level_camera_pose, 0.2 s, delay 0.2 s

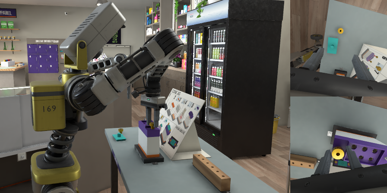R 35 310 1190, 0 100 0, -63 0 77, 37. L -132 257 1562, 0 100 0, 97 0 24, 72. Base. Camera 479, 0 16 99, 100 -1 0
R509578547500600500437500577037 L467564641500600500597500524072 B500500500

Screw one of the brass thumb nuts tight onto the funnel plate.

R509578547500600500400500499037
